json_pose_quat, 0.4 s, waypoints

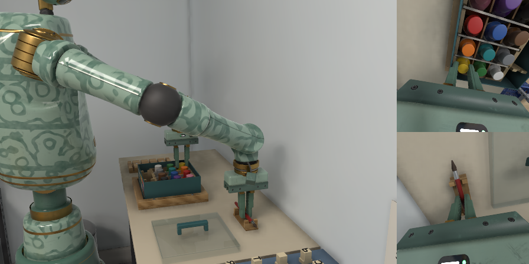R 542 -293 828, 0 0 -100, -100 1 0, 9. L 435 39 876, 0 1 -100, -100 0 0, 22. Base. Camera 181 -1192 1299, 24 94 -24, 97 -25 -2
{"right": {"position": [0.542, -0.293, 0.828], "rotation": [0.002, -0.705, 0.709, 0.000], "gripper": 0.009}, "left": {"position": [0.435, 0.039, 0.876], "rotation": [0.001, -0.707, 0.707, 0.003], "gripper": 0.022}, "base": [0.000, 0.000, 0.000]}

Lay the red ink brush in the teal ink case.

{"right": {"position": [0.541, -0.293, 0.829], "gripper": 0.007}, "left": {"position": [0.435, 0.039, 0.875], "rotation": [0.002, -0.708, 0.706, 0.002], "gripper": 0.037}}
